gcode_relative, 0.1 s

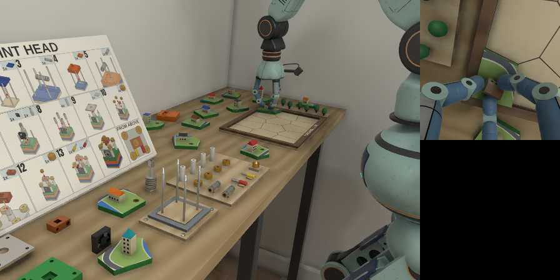R 415 -186 32, -5 -7 -100, 23 97 -8, 20, tips 0 -17 146, 16 10 146, -16 8 147. Base. Camera -28 1026 380, 45 -82 -36, -86 -50 7

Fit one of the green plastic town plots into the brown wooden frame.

G91 G1 X0.0 Y0.0 Z0.0 A0.0 B0.0 C0.0 S33.2
M100 (index) -0.9 -1.1 -0.1
